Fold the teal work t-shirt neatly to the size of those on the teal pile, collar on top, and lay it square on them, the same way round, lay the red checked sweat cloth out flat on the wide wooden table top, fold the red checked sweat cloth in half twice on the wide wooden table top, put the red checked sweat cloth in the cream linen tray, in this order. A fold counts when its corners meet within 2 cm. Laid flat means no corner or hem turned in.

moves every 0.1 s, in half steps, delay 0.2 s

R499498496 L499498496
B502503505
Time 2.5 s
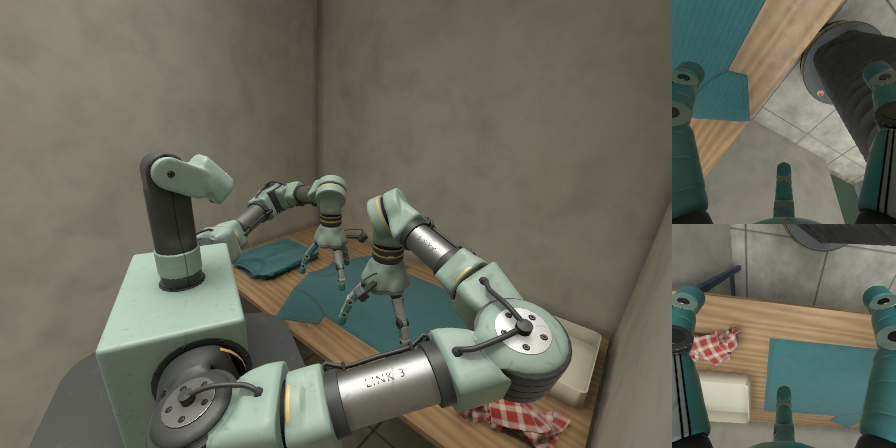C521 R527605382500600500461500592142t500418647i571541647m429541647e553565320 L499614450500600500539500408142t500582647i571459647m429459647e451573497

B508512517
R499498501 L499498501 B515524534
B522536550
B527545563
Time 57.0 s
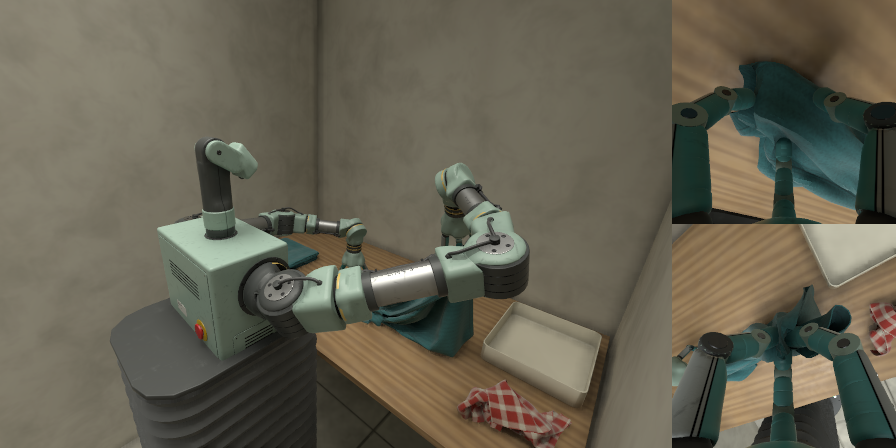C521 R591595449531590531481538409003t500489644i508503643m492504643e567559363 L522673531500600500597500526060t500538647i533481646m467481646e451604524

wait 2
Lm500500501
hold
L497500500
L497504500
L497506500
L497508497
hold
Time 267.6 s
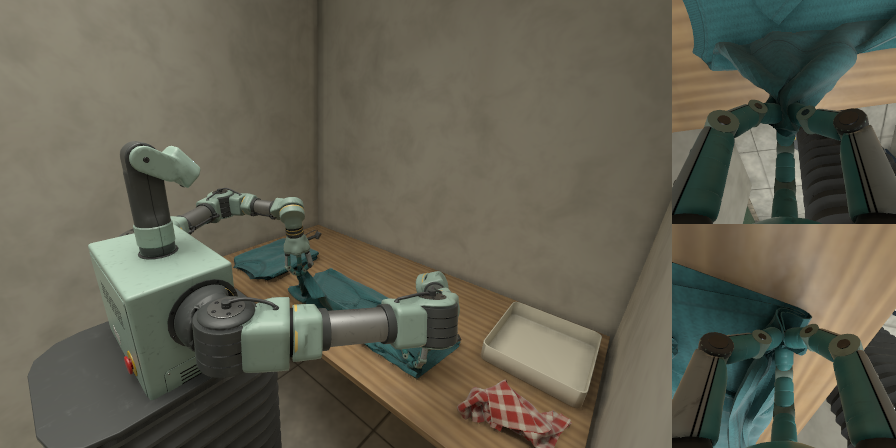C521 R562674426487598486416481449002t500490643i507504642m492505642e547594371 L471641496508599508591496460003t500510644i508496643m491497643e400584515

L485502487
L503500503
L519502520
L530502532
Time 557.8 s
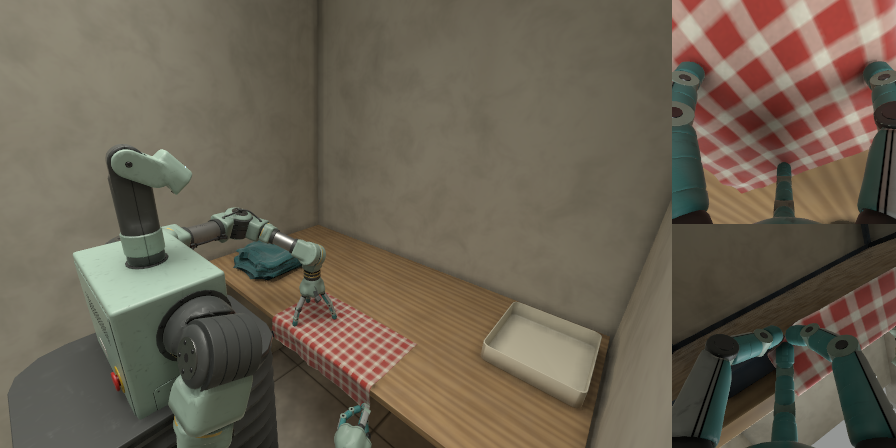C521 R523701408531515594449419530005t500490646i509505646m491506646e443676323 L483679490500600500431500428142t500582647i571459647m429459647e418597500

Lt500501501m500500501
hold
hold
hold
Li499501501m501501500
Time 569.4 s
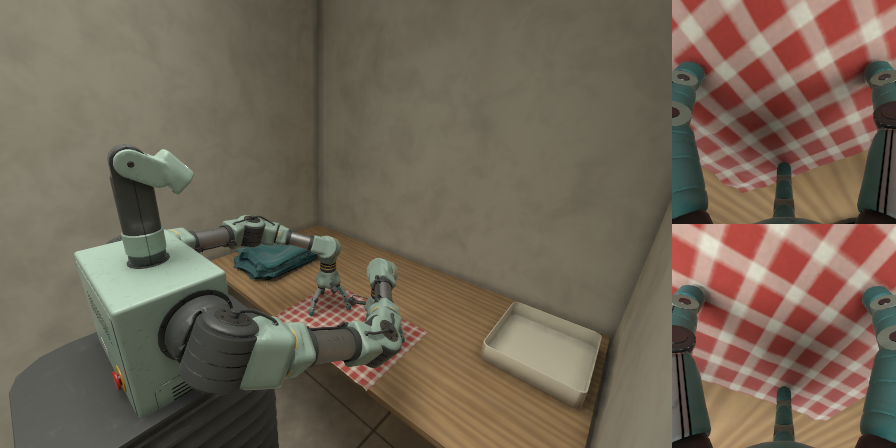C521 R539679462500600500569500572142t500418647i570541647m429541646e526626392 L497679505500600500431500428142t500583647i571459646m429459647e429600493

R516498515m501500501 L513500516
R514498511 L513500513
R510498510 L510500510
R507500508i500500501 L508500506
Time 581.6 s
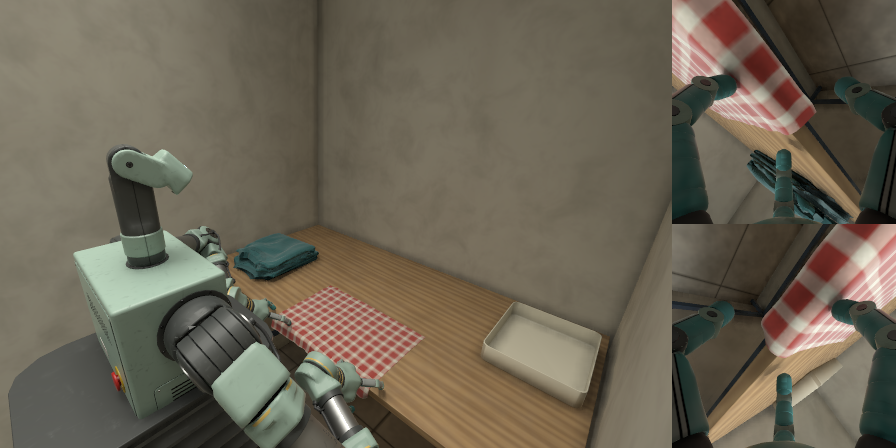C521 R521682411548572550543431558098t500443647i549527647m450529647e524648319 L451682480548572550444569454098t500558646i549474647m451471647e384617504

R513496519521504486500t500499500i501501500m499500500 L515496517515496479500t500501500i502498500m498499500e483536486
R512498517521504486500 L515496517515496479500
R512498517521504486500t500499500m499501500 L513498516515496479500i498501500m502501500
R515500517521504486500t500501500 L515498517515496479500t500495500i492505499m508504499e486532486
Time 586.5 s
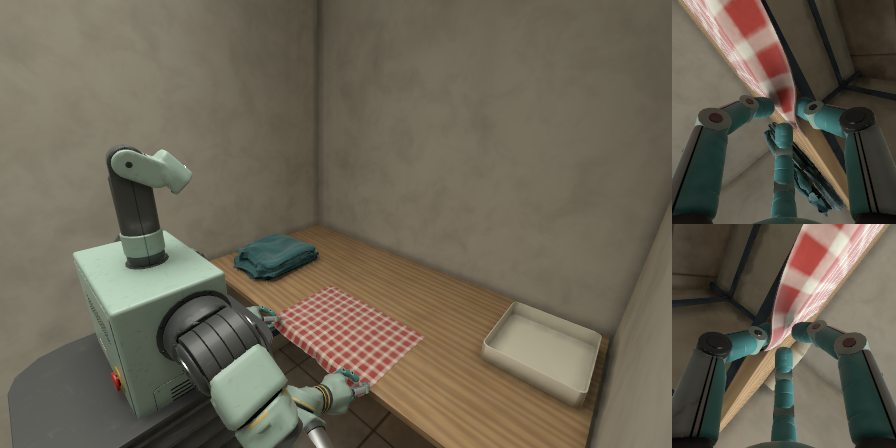C521 R520680411561545565531411533016t500485647i514508647m485508647e516651310 L450680479562545564468589467019t500518647i516491647m485492647e374635496

Rm502499501 Lt500495498i494504497m507504497
Rm501499501 Lt500491496i489506494m511506494
Rt500503499i497498498m503498498 Lt500490496i488507494m512507494
Rt500507497i492495496m508495496
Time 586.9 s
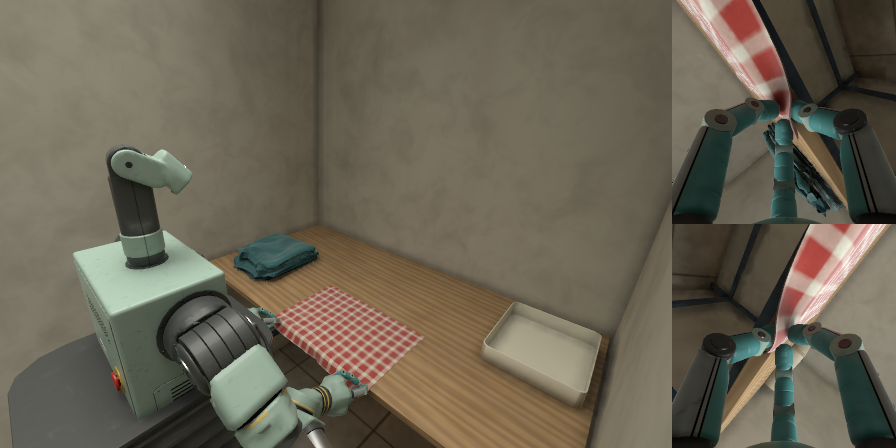C521 R519681410561545565531411533010t500488646i511506646m489507646e515652310 L449681479562545564468589467006t500512646i510494645m491495645e374635495

Rt500509496i489494494m511494494
hold
Ri491495495 Li492505495
Rt500507496 Lt500493496
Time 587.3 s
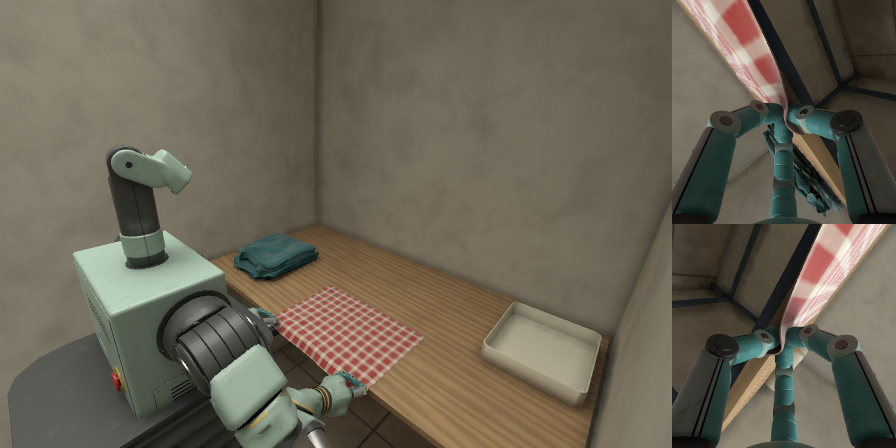C521 R519681410561545565531411533002t500491645i507504645m493505644e515652310 L449681479562545564468589467001t500510645i508496644m494496645e374635495

hold
hold
Lm509505495
hold
Rt500507497 Lt500493497
hold
hold
Li491505495
Rm507494496
Ri492494495 Lt500493496
hold
Rt500508496i492494495
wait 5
R502494501497500503500e508496509 L500494500497500503500
R503488503493500505500e513494513 L502488504493500505500
R508480506490502510500e518494519 L507480508490500510500
R509474508487500513500 L508474512487500513500
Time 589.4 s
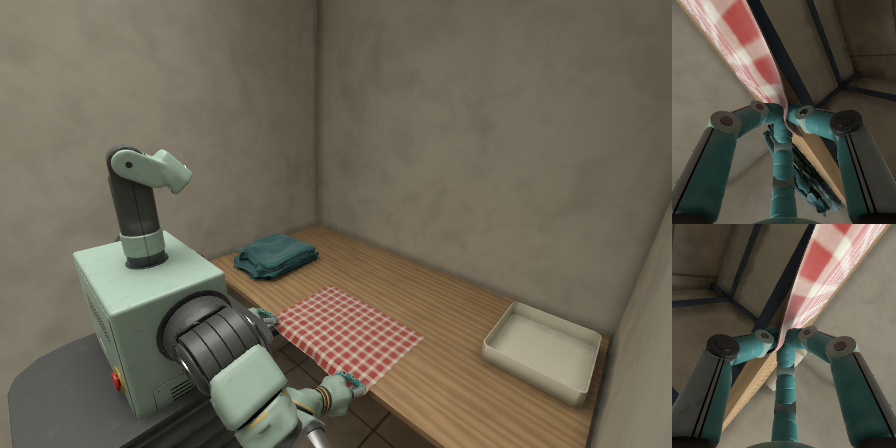C521 R519681410561546565531411533000t500491646i506505645m495505644e516652310 L449681479562546564468589467001t500510645i507496645m494496645e374635495

R513470513483500515500 L513468516483500515500
R514464514481500518500 L515464517481500518500e517442529
R517462517476500520500 L518460519478500521500
R517460517477500522500 L518460519477500522500
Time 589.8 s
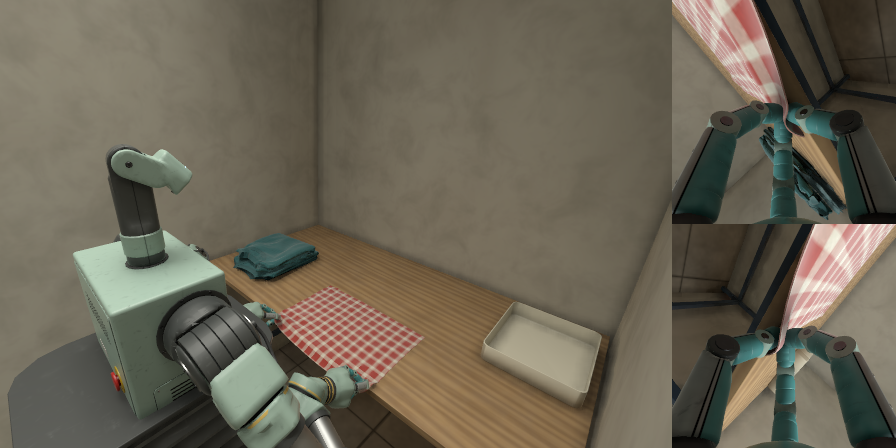C521 R521678411558554561537416539000t500491645i506504645m495505644e519650313 L451678481558554561462584461001t500510645i507496645m494496645e374630498

R519462518477500522500 L519460521477500522500
R518462519477500522500 L519460521475500521500
R519462521477500522500 L518460522478500521500
R519462521475500521500 L520460524477498522500
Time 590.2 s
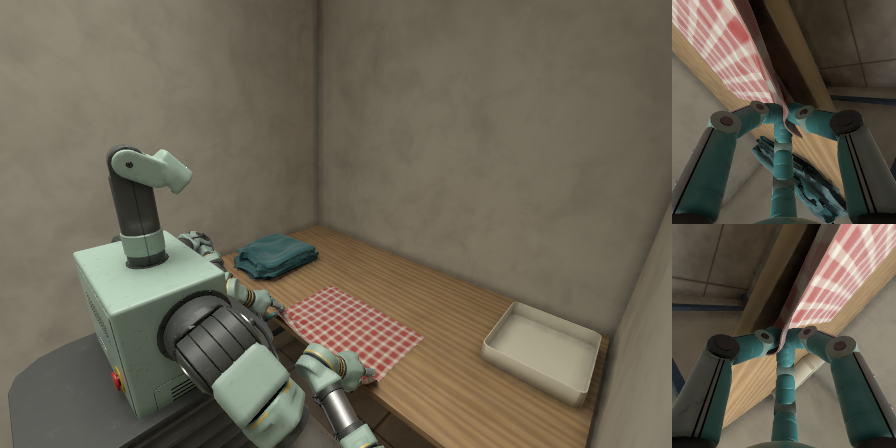C521 R524672414551568553547426549000t500491646i506504645m495505644e524649321 L454672484551568553453573451001t500510645i507496645m494496645e378619503

R521462522475500521500 L521462525477498522500
R521464522478500521500 L522462523477500522500
R520468519479500519500 L520466524479500519500
R516472515482500519500 L518470519482500516500e514448509
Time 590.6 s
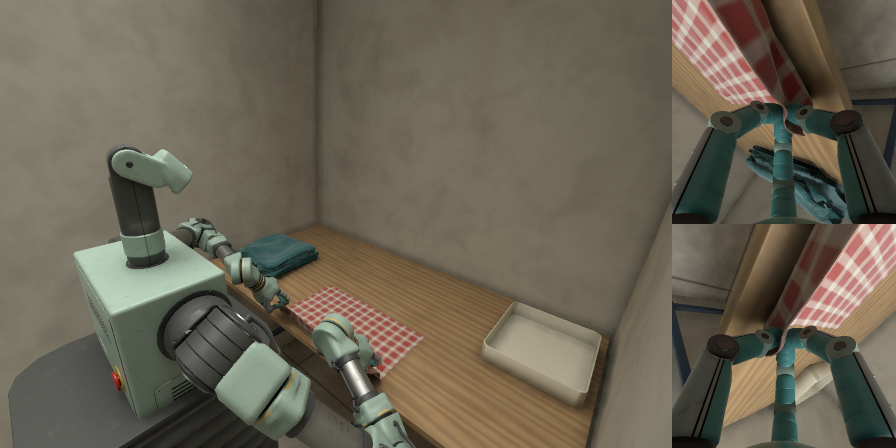C521 R527667418541580543555440558000t500491646i506504645m495505644e530644333 L457666488541580543444560442001t500509645i507496645m494496645e381607507

R511476512486500514500 L513476516486500511500
R508482509490500510500 L510480510488500508500
R503488505493500505500
Rm506495496 L502492501
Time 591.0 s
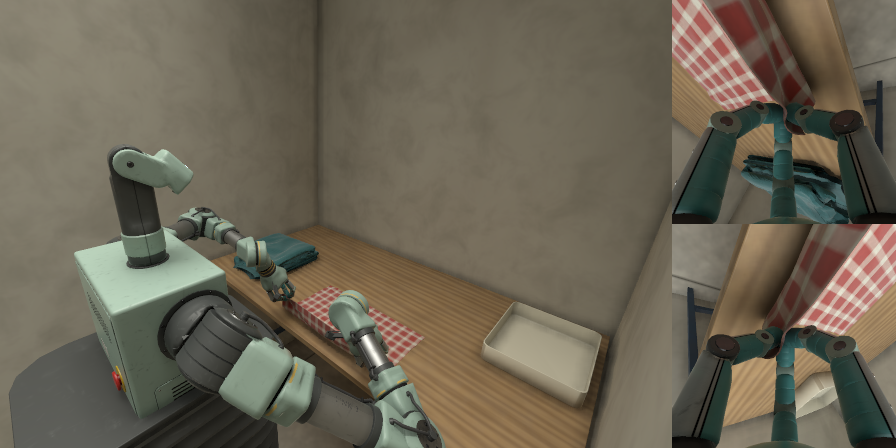C521 R531662420532588534561453564000t500491646i506504645m495504644e536636340 L460662491532588534439547436001t500509645i507496645m494496645e383598508

Ri491495495
hold
hold
hold
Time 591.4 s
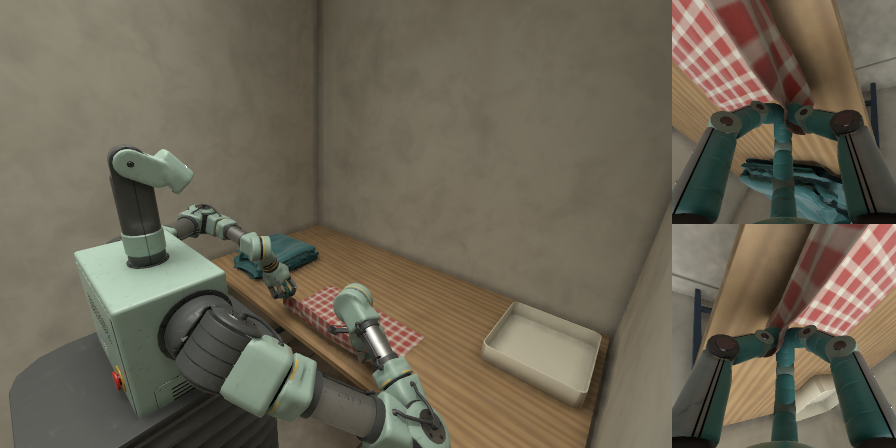C521 R531661421530590531562456565000t500491646i506504645m495504644e538634342 L461661492530590531438543435001t500509645i507496644m494496645e383596508

L498498499
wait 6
B501500500
B507500500
B518500499
B530500499
B541500499
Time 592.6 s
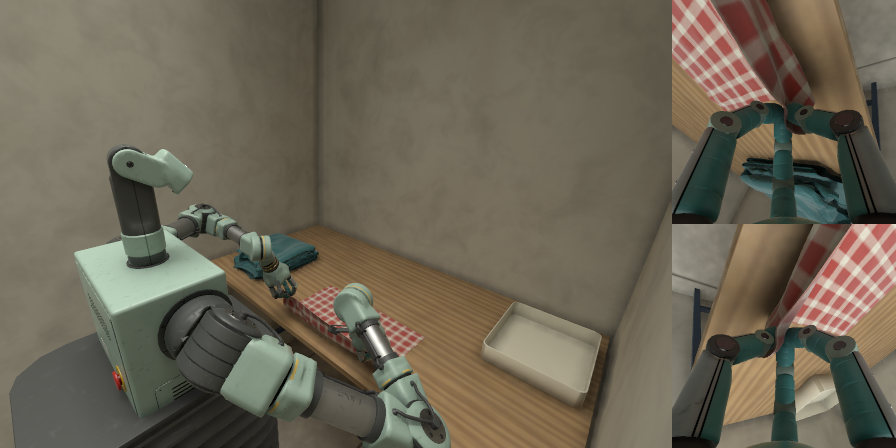C521 R532661422531590532562456565000t500491646i506504645m495504644e538634343 L462660493531590531438544435001t500509645i507496644m494496645e384596509

B547500499
B550500499
B549500499
B544500499
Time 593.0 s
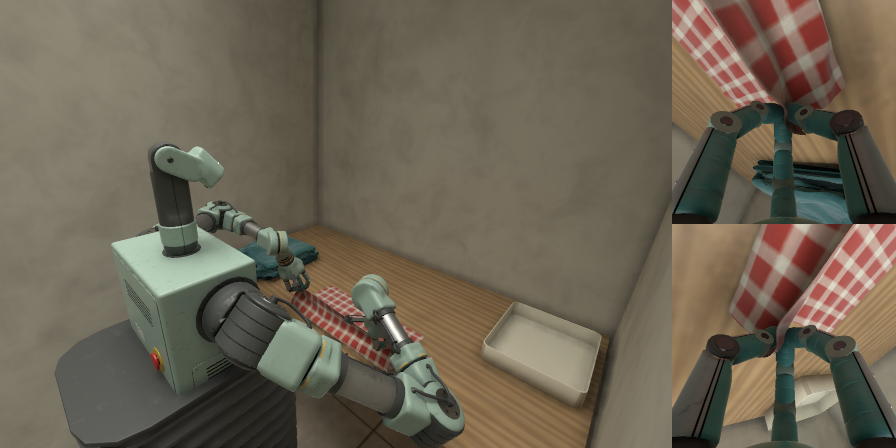C521 R544662434530590531563457565000t500491646i507504645m495504644e548634354 L474661505530590531438543435001t500509645i507496644m494496645e395596520

B536499498
B525499499
B513500500
hold
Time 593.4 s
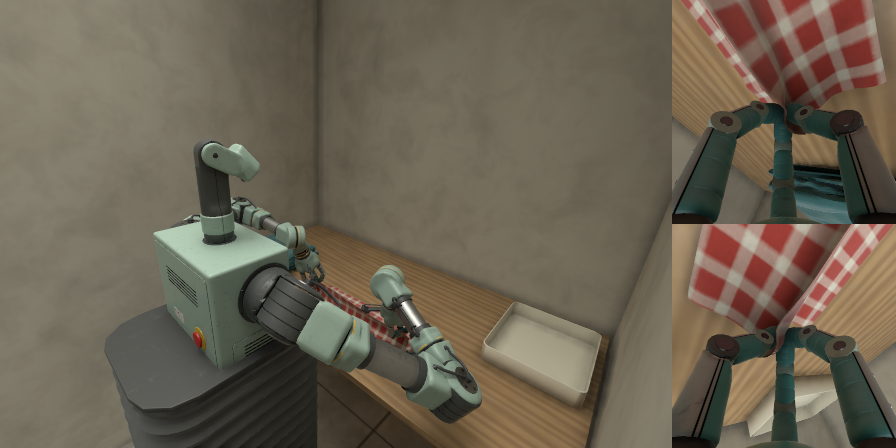C521 R556662446530590531563457565000t500491646i507504645m495504644e561634365 L486661517530590531437543435001t500509645i507496644m494495645e407596533

hold
hold
hold
hold
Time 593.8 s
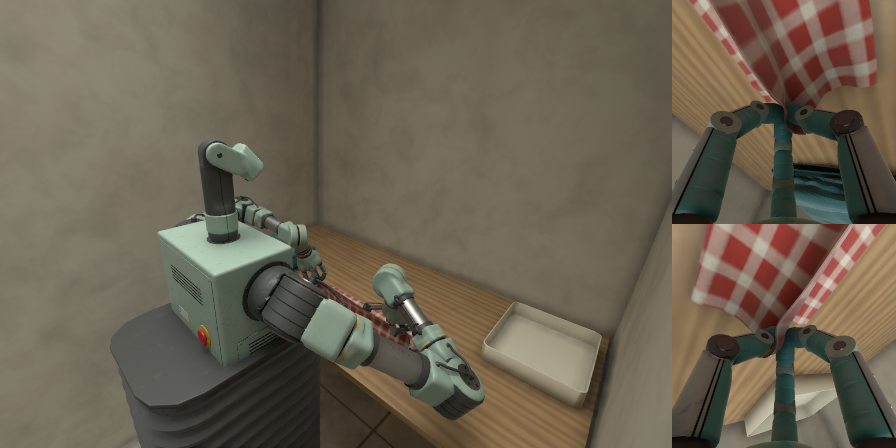C521 R556661446531590531562456565000t500491646i507504645m495504644e563634368 L487660518531590531437544435001t500509645i507496644m494496645e409596535

hold
hold
hold
hold
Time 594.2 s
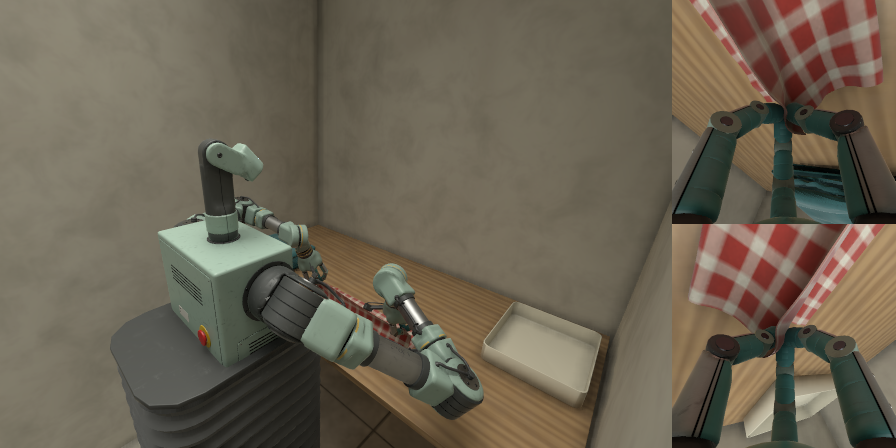C521 R557661447530590531563456565000t500491646i507504645m495504644e563634368 L487661518530590531437543435001t500509645i507496644m494496645e410596535

hold
hold
hold
hold
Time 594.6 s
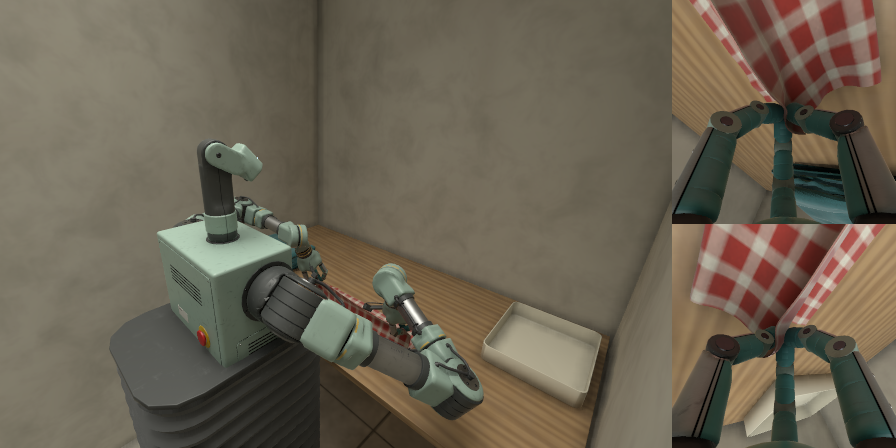C521 R557661447531590531563456565000t500491646i507504645m495504644e563634368 L487661518530590531437544435001t500509645i507496644m494496645e410596535

hold
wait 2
R502498501498500503500 L502498501498500503500
R503500505493500505500 L503500505493500505500
R510502510490500510500 L510502510490500510500
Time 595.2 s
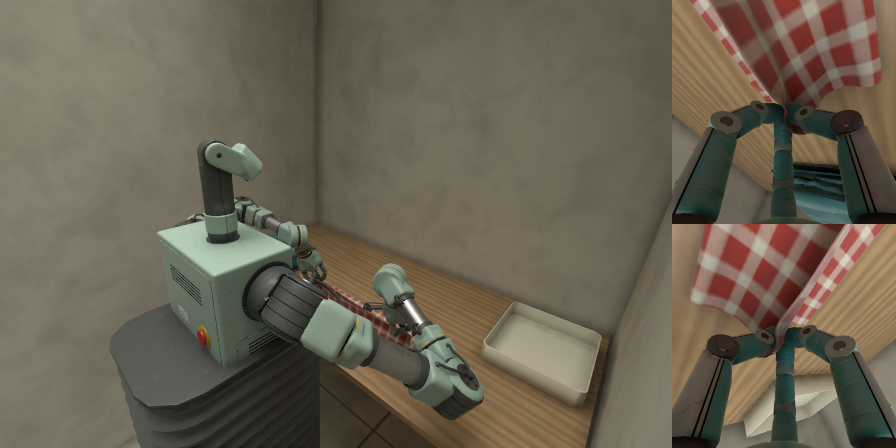C521 R557661447530590531563456565000t500491646i507504645m495504644e563634368 L487661518530590531437543435001t500509645i507496644m494496645e410596535

R512504514486500512500 L513506516487500513500
R517506517482500516500 L518508519483500517500
R519508521479500519500 L520510523479500519500
R521508522477500522500 L520510523477500520500
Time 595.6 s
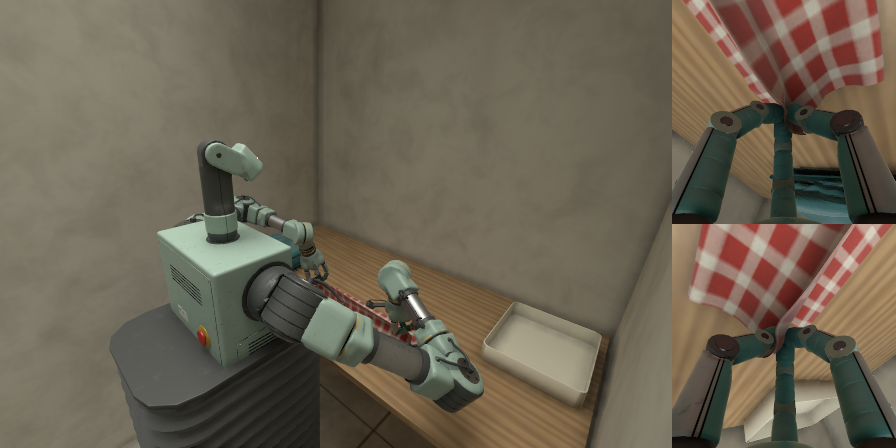C521 R559662449525593526565464567000t500491646i507504645m496504644e564632371 L489662520525593526435536433001t500509645i507496644m494495645e411595535

R521510522477500522500 L520510523475500521500
R521510522477500522500 L520510523477500522500t500493497
R521512522477500522500 L521512522477500522500
R521512522477500522500 L521514522477500522500
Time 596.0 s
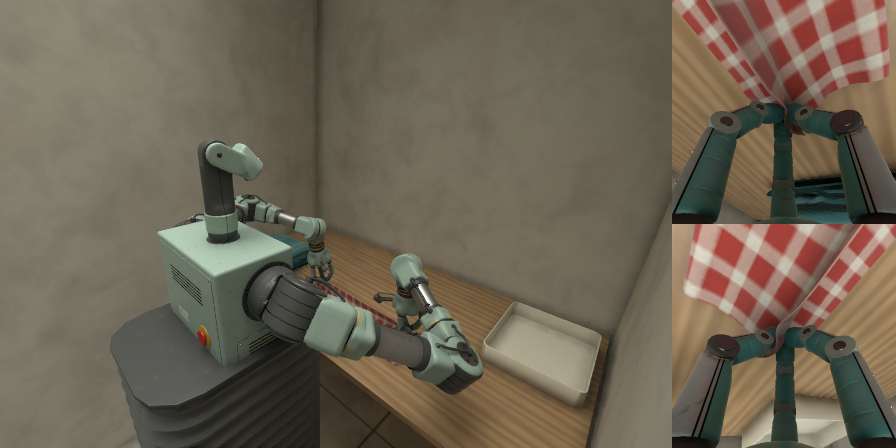C521 R562664452513598513568482571000t500491646i507504645m496504644e566628377 L492664524513598513432518429001t500509645i507496644m494495645e416594535

R519512521477500522500e493486561 L519514521475500521500
R518512519477500522500 L518514519475500521500
R518514519477498522500 L517514521477500522500
R518516519477498520500 L515516520477500522500
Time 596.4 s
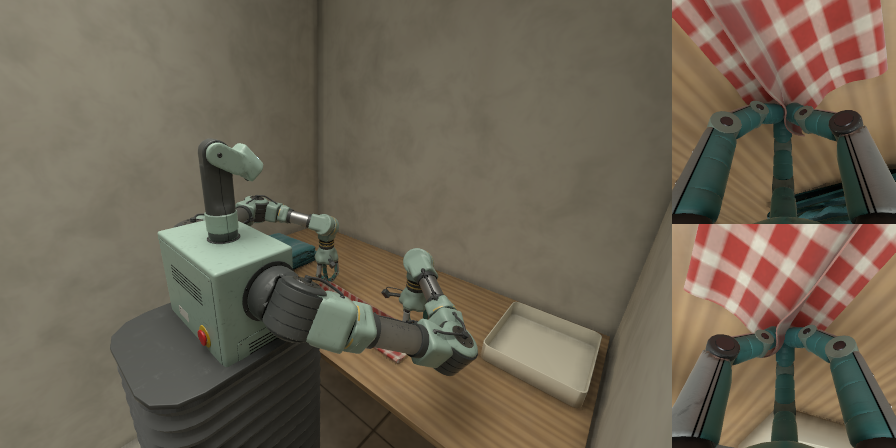C521 R565667456499600499570501572000t500491646i507504645m496504644e566625386 L495667527499600499431499428001t500509645i507495645m494495645e425594533

R518516519477500520500 L516518518477498522500
R516518518477500520500 L516518518477498522500
R516516515477500520500e478474582 L515518517478500521500
R514516514479500519500e475472582 L513516516479500519500
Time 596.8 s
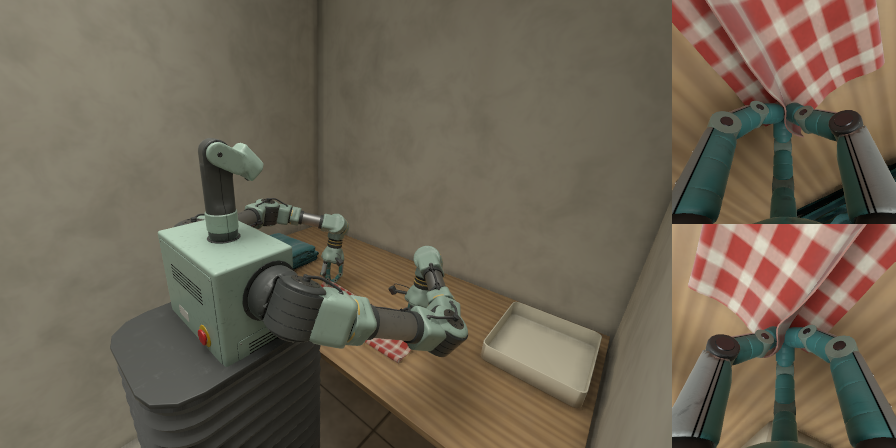C521 R568670459486598486568520571000t500491646i507504645m496504644e564622397 L498670530486598485432480429001t500509645i507495645m494495645e436596530

R511512512482500516500e470476579 L511514512482500516500
R508508509487500513500 L507510508487500513500
R503504505490500510500 L503506502491500511500
R500502500 L500502500495500506500
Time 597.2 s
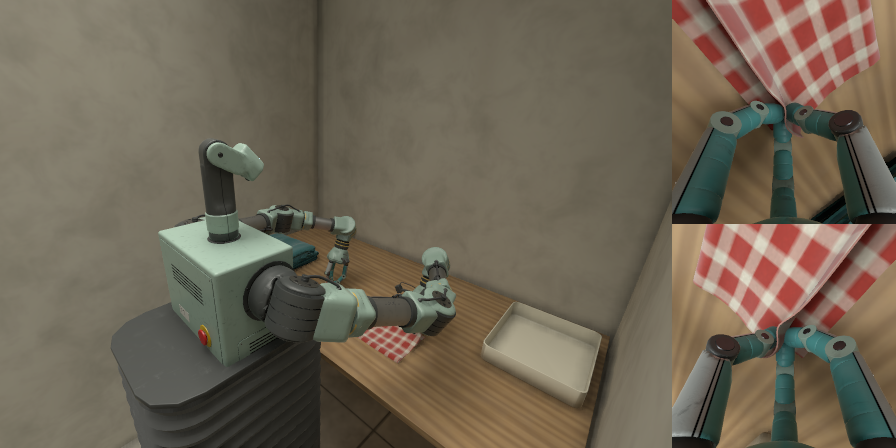C521 R571673461475593474565536567000t500491646i507504645m496504644e561617409 L501673533475593473436463433001t500509645i507495645m494495645e449600523

hold
hold
hold
hold
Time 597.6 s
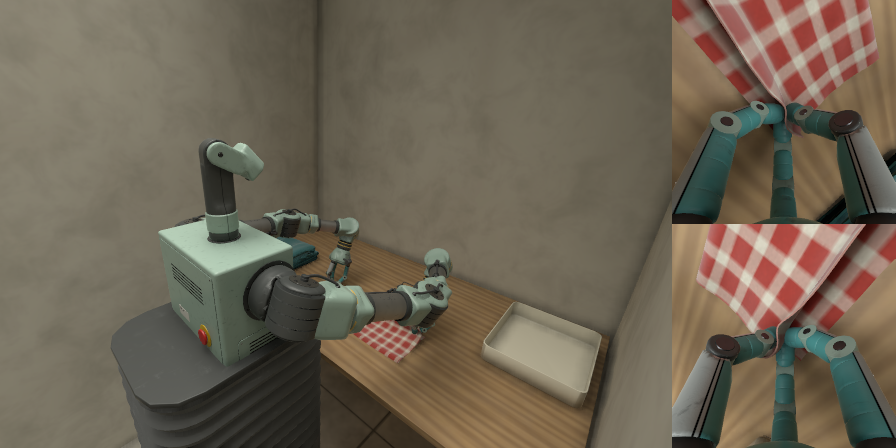C521 R571674462472591471563541566000t500491646i507504645m496504644e558616415 L501674533472591470437459434001t500509645i507495645m494495645e457603519

hold
hold
L494496495
R497494495
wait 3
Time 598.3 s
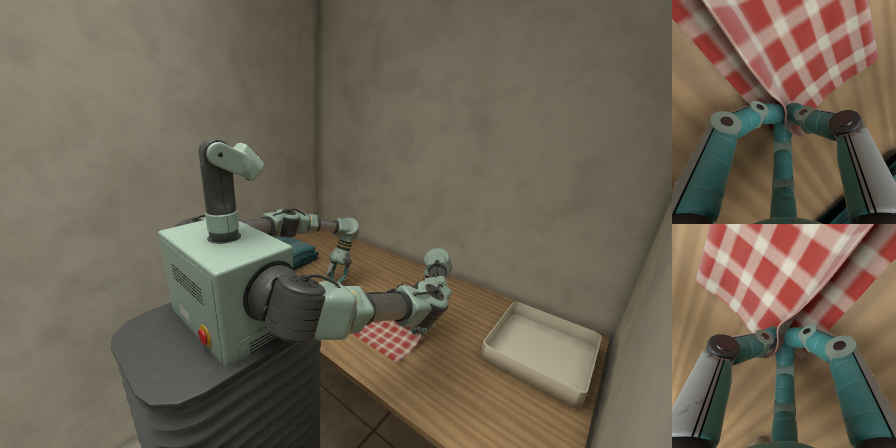C521 R571674462472591471563541566000t500491646i507504645m496504644e558616414 L501674533472591470437459434001t500509645i507495645m494495645e456603519

hold
R498498499 L497498498
R500502500 L498502499
R500506503 L499506502
R500508503 L500508503
R500508503 L500508503
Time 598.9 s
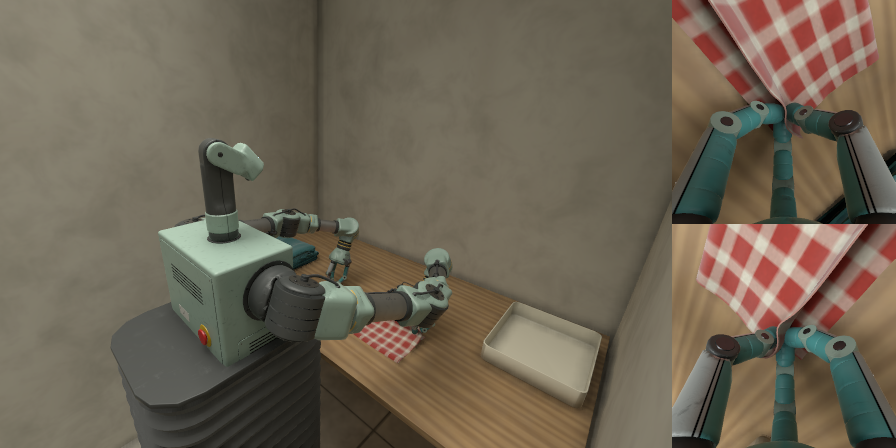C521 R572674462472591471563541566000t500491646i507504645m496504644e558616415 L501674533472591470437459434001t500509645i507495645m494495645e456603519

R500506500 L500506500
hold
Lm509507494
hold
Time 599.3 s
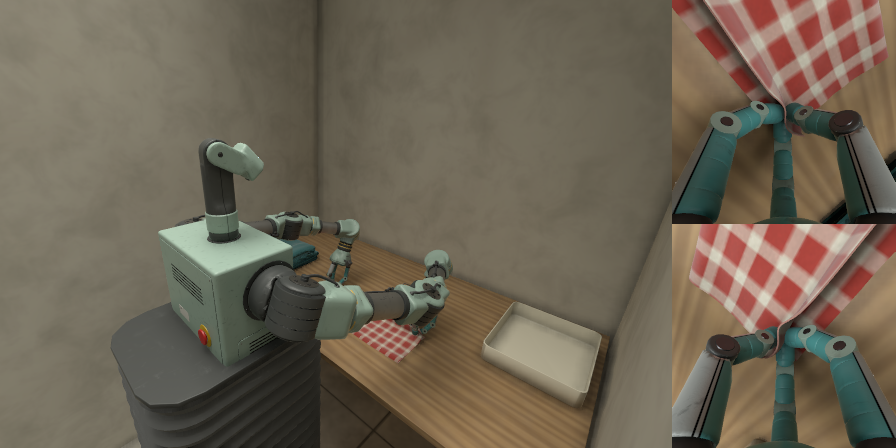C521 R572676463472591471563541566000t500491646i507504645m496504644e556616417 L502676534472591470437459434001t500509645i507495645m494495645e459605516

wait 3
Rt500505497i494497496m503497498 Lt500496498i495504497m505504496
Rt500499500i501500500m497500501 Lt500501500i501500500m499501500
Rt500495501i505503502m492503503 Lt500505501i505498502m494498501
Rt500495501i506503502m492503503 Lt500505501i506497502m493498501
Rm494503502 Lt500504501m494498501
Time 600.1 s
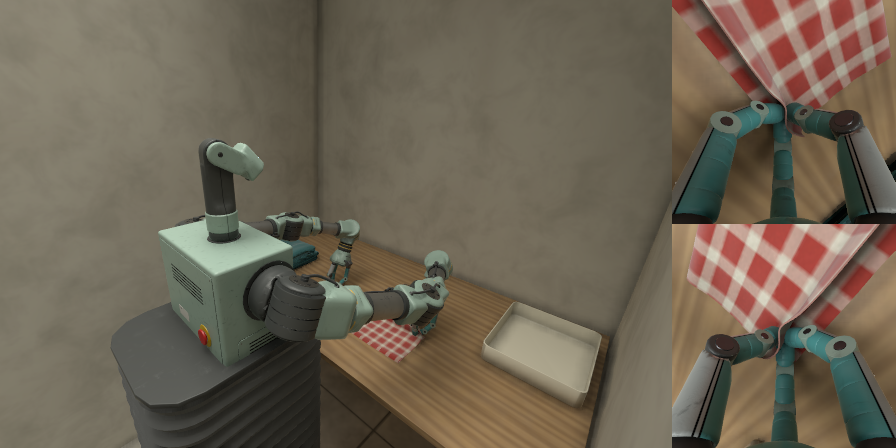C521 R572677463472591471563541566000t500490646i507504645m495504644e556617417 L502677534472591470437459434002t500510645i507495645m494495645e459605516

Rt500496500i505502501m495503501 Lt500504501i504497501m495498501
Ri503502500m497502500
Ri502501500 Lt500502500i502499500
Lm500499500
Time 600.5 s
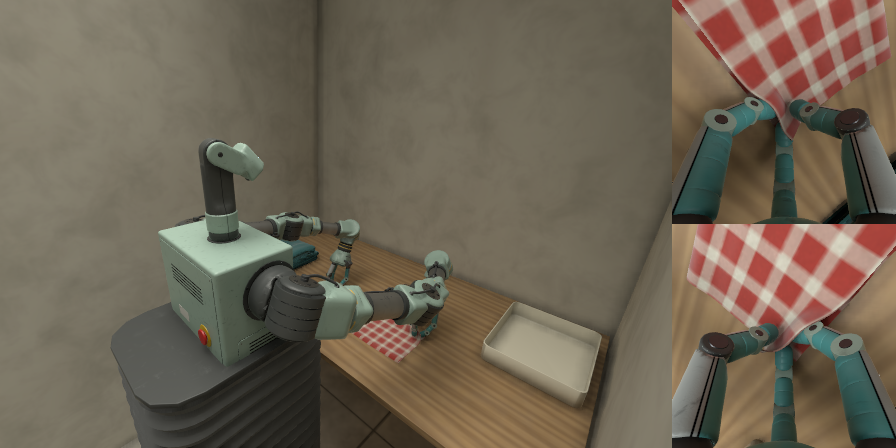C521 R572677463472591471563541566014t500485647i513507647m487508647e556617417 L502677534472591470437459434014t500515647i513492647m487493646e459605516

Rt500498500i503501500m498501500 Lt500503500i503499500m498498500
Li502499500
Rt500498500i502501500 Lt500502500
hold
Rt500497500i502502500m497502500 Lt500502500i503498500m497499500
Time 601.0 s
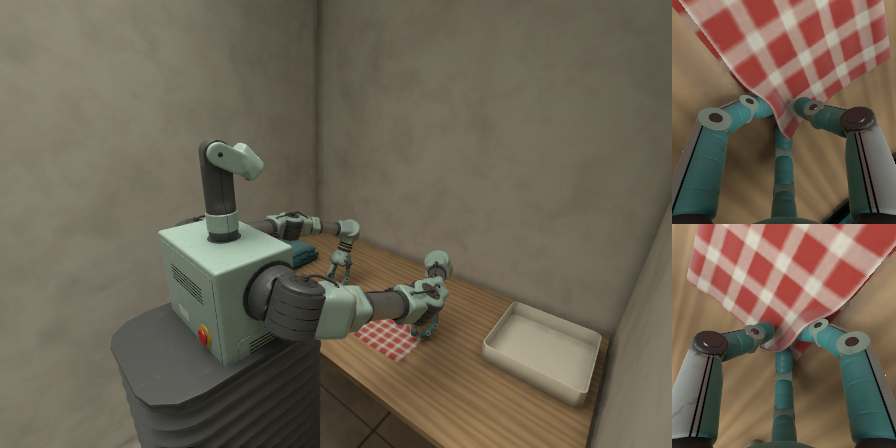C521 R572677463472591471563541566022t500481646i517509647m484509647e556617417 L502677534472591470437459434023t500520647i516491647m483490647e459605516

hold
Rm498501500 Lt500502500i502499500m498499500
hold
Rt500499500i501500500m499500500 Lt500501500i501500500
R498496499 L497496498501500498500
R502494501502500497500t500499500i501501500m499501500 L500496500502500497500t500501500i501499500m499499500
R505494507505500497500i501501500 L503494505507500495500
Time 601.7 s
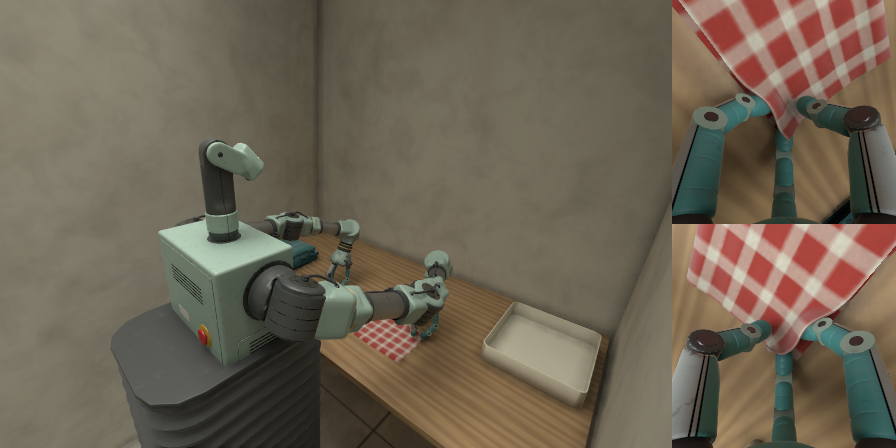C521 R572677463472591471563541566028t500478646i519511647m481511647e556617417 L502677534472591470437459434028t500522647i519489647m481489647e459605516

R508494509508500493500t500499500i502501500m499501500 L507494508508500493500t500501500i501499500m499499500
R510494510508500493500t500499500 L508494512509500492500t500501500
R508494512509500492500t500498500m499501500 L508494512509500492500t500502500i501499500m499499500
R508494512509500492500t500499500 L510494513509500492500
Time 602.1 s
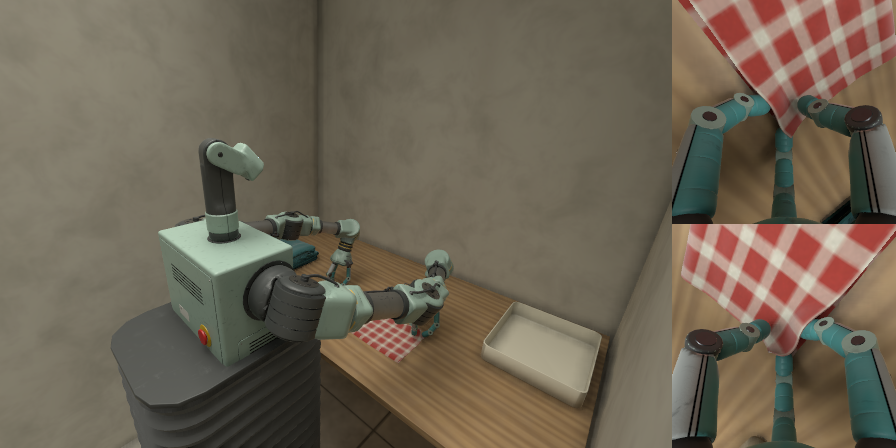C521 R574676464473592473564538567030t500477646i520512647m480512647e556616417 L503676536474593473436462433030t500523647i520488647m480488647e459604517

R510494513509500492500t500499500i501501500m499501500 L511494512509500492500i501499500m498499500
R511494512509500492500t500499500 L511494512509500492500
R510494510509500492500i501501500m498500500 L510494510508500493500t500501500i502499500
R508494509t500499500m499500500 L507496508505500494500i501500500
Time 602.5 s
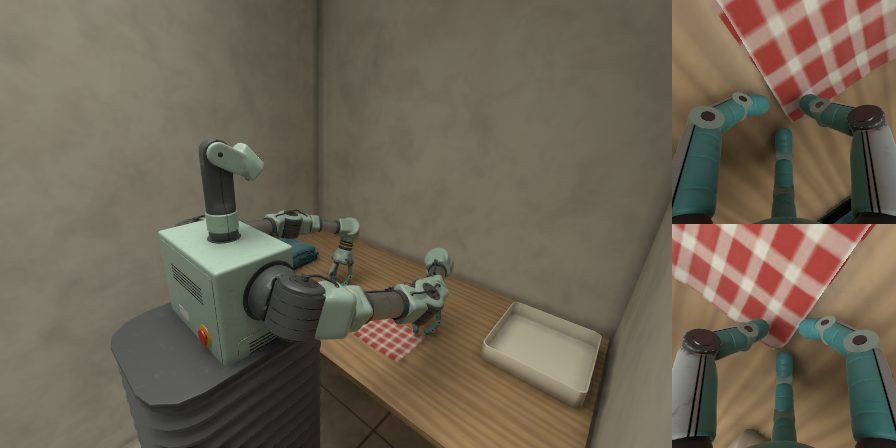C521 R576676467478595477566532568033t500475647i521512647m479513647e556616417 L506676538478595477435468431033t500525647i521488647m479488647e458603517

R503494505505500494500t500497500i502501500m498501500 L503496505505500494500t500503500i502499500m498499500
R502490501504500495500m498501500 L502490501505500494500t500502500i502499500
R498482499505500494500t500497500i503502500m497502500 L498482499507500495500t500503500i503498500m497498500
R497472498508500493500t500498500 L497470498508500493500
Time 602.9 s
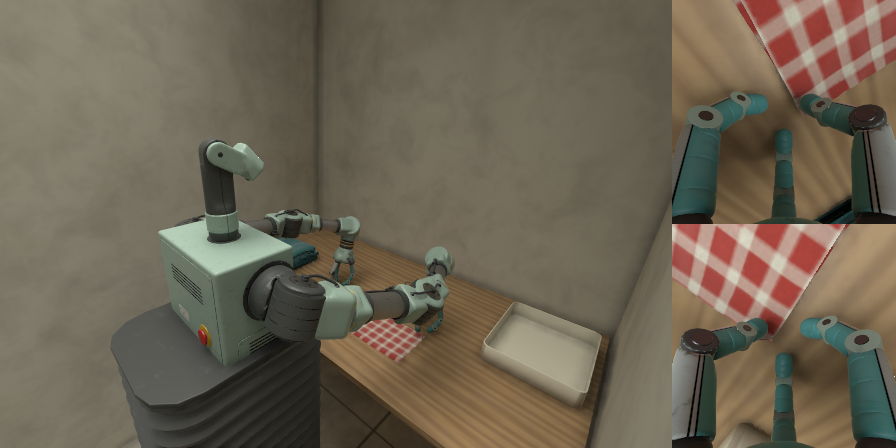C521 R578676469481596481567527569036t500474647i522513647m478513647e556616417 L508676541482596480434473430036t500526647i522487647m478487647e458603517

R497462498510500490500t500497500i503502500m497502500 L497462498510500490500t500503500i503498500m497498500
R498456499512500489500 L497456498512500489500i502499500
R498456499512500489500t500497500i503501500m497502500 L498456499512500489500t500503500i503499500m497499500
R498462499509500492500 L498464499509500492500t500503500i502499500m498499500
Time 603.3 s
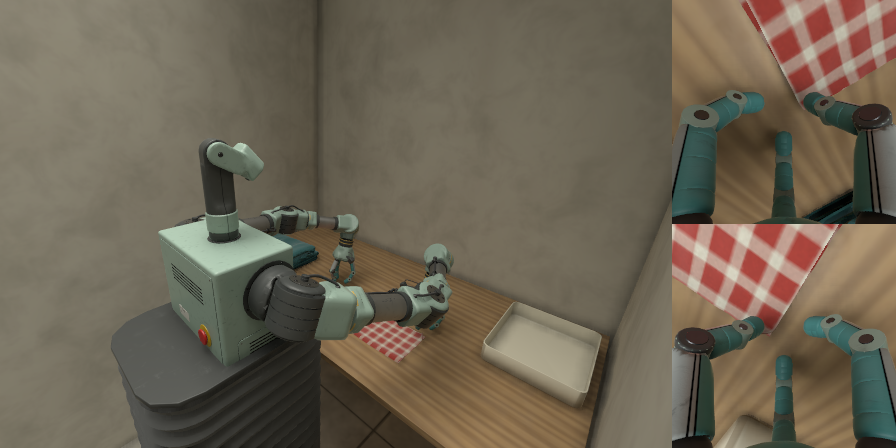C521 R579673469485598484568521571043t500470647i525515647m475515647e559616413 L508673541485598485433479429043t500529647i525485647m475485647e453600521

R498470499508500493500 L498472499508500493500
R498480499t500499500 L497482498
hold
hold
